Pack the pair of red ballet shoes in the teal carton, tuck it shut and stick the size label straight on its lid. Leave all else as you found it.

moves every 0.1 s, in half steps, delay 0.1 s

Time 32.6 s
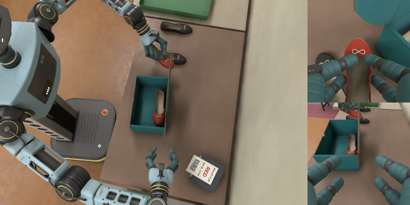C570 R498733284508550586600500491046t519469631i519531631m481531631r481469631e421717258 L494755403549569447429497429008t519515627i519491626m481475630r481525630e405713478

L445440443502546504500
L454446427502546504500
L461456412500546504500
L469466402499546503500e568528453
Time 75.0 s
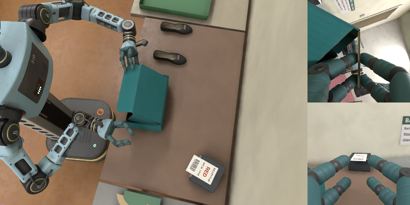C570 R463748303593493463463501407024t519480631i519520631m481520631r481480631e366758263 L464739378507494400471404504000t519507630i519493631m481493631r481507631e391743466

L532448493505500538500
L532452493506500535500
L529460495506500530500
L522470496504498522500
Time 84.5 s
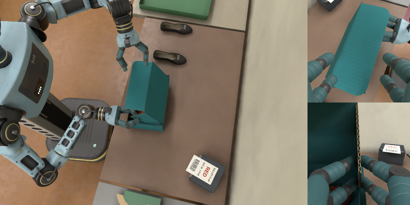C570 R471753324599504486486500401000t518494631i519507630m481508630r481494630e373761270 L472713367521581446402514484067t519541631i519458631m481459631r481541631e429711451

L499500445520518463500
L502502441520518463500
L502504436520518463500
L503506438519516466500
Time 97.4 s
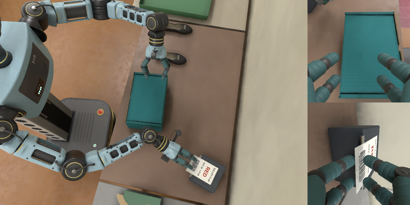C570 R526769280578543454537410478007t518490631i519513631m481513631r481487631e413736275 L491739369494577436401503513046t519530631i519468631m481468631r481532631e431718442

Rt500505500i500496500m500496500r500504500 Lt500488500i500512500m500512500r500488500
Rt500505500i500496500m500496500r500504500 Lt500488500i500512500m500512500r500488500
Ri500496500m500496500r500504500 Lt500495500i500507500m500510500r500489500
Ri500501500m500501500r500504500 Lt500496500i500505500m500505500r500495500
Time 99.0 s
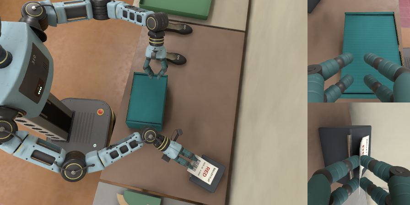C570 R527761279578543454537410478000t518496631i519508631m481507630r481495630e414734274 L491739369494577436401503513014t519515631i519485631m481484631r481515631e431718442

R505432497
R494436505499498498500
R481440521499496498500e501486484
R464452540499494498500e493494481
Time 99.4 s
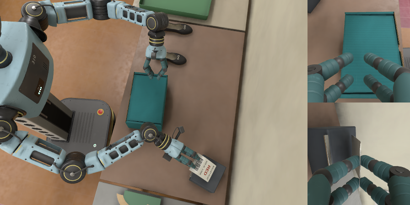C570 R527750280579542455536409479000t518496631i519508631m481507630r481495630e415731271 L491739369494577436401503513014t519515631i519485631m481484631r481515631e431718442

R447462560499492498500
R434474578499488498500
R426480589499486498500
R422484595500484500500
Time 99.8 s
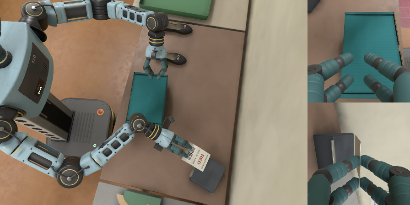C570 R517744293582541461537409482000t518496631i519508631m481507630r481495630e411733268 L491739369494577436401503513014t519515631i519485631m481484631r481515631e431718442

R423484597500484500500
R424484598498484501500e496512506
R424484598498484501500e502510513
R424486598499484503500e505510520
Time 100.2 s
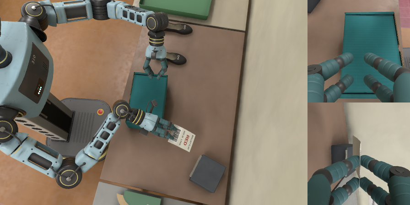C570 R503741310586541469538409486000t518496631i519508631m481507630r481495630e410735268 L491739369494577436401503513014t519515631i519485631m481484631r481515631e431718442

R423488601499484503500e507512528
R426492602499484503500
R426494602499482503500
R426500602500482504500
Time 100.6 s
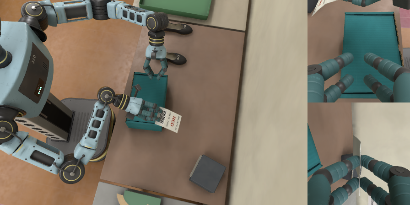C570 R490739328588542478541409491000t518496631i519508631m481507630r481495630e411738274 L491739369494577436401503513014t519515631i519485631m481484631r481515631e431718442

R426504602498482505500
R431508595498484505500e512512550
R439510584499486503500e510508547
R454510565499490503500
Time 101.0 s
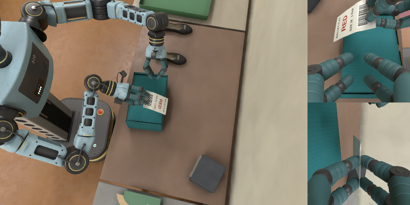C570 R477740345589544486544410496000t518496631i519508631m481507630r481495630e413740282 L491739369494577436401503513014t519515631i519485631m481484631r481515631e431718442

R467508546499492503500
R479506526
hold
R495500503
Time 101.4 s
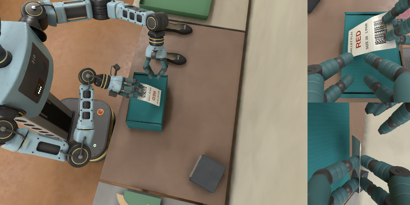C570 R473742352589545489545411498000t518496631i519508631m481507630r481495630e413741286 L491739369494577436401503513014t519515631i519485631m481484631r481515631e431718442

hold
hold
R499502498 L496502493
R497508499 L496504487
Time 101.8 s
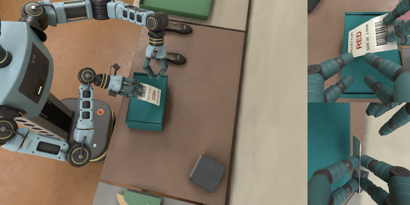C570 R473742352589545489545411498000t518496631i519508631m481507630r481495630e413741286 L491739369494577436401503513014t519515631i519485631m481484631r481515631e431718442

R497516499501500502500 L495510476
R495524498502500504500 L494512465
R493530499501500506500 L493518454
R490536498500498509500 L490520449
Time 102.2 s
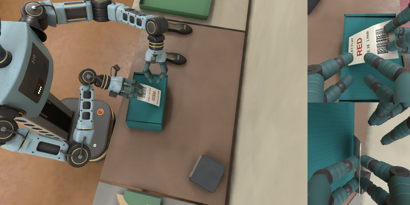C570 R472746352588547489547412498000t518496631i519508631m481507630r481495630e412743286 L490741363494577436401503513014t519515631i519485631m481484631r481515631e432719439

R487538500502498513500 L492524448
R485536501503500514500 L491528451
R485532501503500519500 L492530453
R486526503503500519500 L492530457
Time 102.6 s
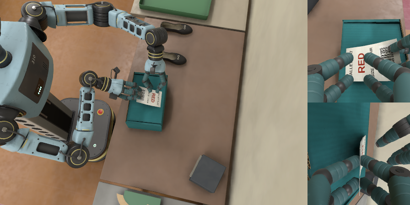C570 R470753352583555490555416497000t518496631i519508631m481507630r481495630e410745286 L489746354493577436401503513014t519515631i519485631m481484631r481515631e433721434

R489520501501500515500i500487493r500508496 L493530463
R491514500501500511500 L492532470
R496508500501500506500 L494532479
L495530485
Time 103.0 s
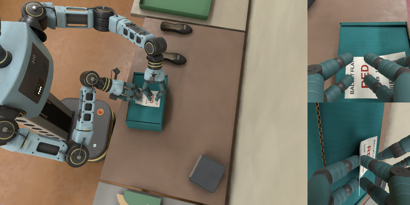C570 R469756352579561491561421497000t518496630i519508630m481507630r481495630e409746287 L488752348493577436401503513014t519515631i519485631m481484631r481515631e433724431

L496526491
R497498499 L498524496
L497518499
L498514501
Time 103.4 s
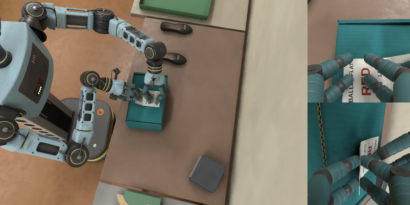C570 R469756352578561491561421497000t518496631i519508630m481507630r481495630e409746287 L488756347494577436401503513014t519515631i519485631m481484631r481515630e433725430

hold
Lr500501501
hold
Lm500500501r500501502
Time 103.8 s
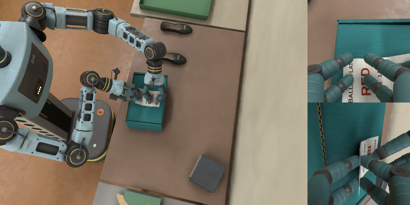C570 R469756352578561491561421497000t518496631i519508630m481507630r481495630e409746287 L488756347494577436401503513014t519515631i519485631m481485631r481515630e433725430

hold
Rt500505498i500490496m500491496r500506498
Rt500502499i500497499m500497499r500502499
Rt500499500i500501500m500501500r500499500 L498510501
